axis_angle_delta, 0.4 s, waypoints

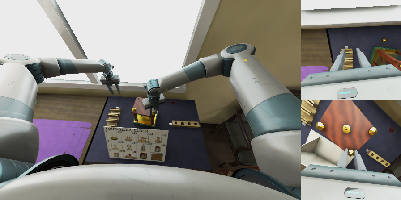R 468 10 1005, 0 0 -100, 44 -90 0, 25. L 657 332 977, 0 0 -100, 11 -99 0, 46. Base. Camera 130 7 1632, 58 4 -81, 7 -100 0

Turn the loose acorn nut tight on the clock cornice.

right position: 0.0 0.0 0.0; rotation: 0.00 0.00 -1.00 55.5; gripper: 0.0
left position: 0.0 0.0 -0.1
base: 0.0 0.0 0.0
